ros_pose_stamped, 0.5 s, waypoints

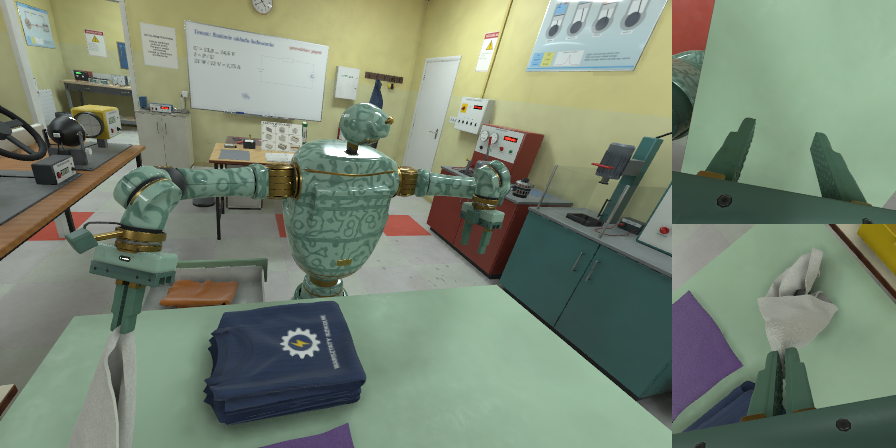R 522 -586 1078, 37 -23 -90, -55 -84 -1, 5. L 426 276 1080, 9 0 -100, 100 0 9, 54. Base. Camera 973 -462 1459, -82 41 -41, 39 91 13
right_pose: {position: {x: 0.5223, y: -0.5864, z: 1.0776}, orientation: {x: 0.934, y: -0.279, z: 0.215, w: 0.060}}
right_gripper: {position: 0.0052}
left_pose: {position: {x: 0.4263, y: 0.2762, z: 1.0803}, orientation: {x: 0.705, y: 0.708, z: 0.030, w: 0.030}}
left_gripper: {position: 0.0539}
base: {forward: 0.0000, left: 0.0000, turn_left: 0.000}

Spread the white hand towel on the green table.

right_pose: {position: {x: 0.4742, y: -0.5899, z: 1.1311}, orientation: {x: 0.930, y: -0.278, z: 0.233, w: 0.065}}
right_gripper: {position: 0.0069}
left_pose: {position: {x: 0.4265, y: 0.2765, z: 1.0801}, orientation: {x: 0.705, y: 0.708, z: 0.030, w: 0.030}}
base: {forward: 0.0002, left: 0.0000, turn_left: 0.000}
